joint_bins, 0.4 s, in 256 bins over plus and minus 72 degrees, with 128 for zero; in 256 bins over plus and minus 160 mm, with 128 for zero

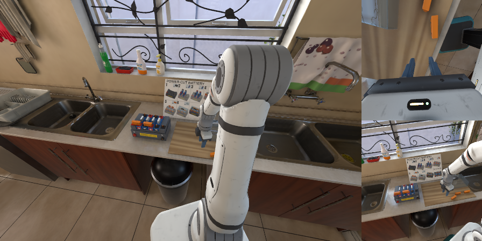R joints 17 13 129 1 38 77, 429 -112 93, 0 1 -100, -100 8 0, 36. Torso joints 533. Base. Camera 5 128 673, 73 -19 -66, -26 -97 0

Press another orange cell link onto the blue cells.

148 131 135 128 118 105 84 128 128 128 128
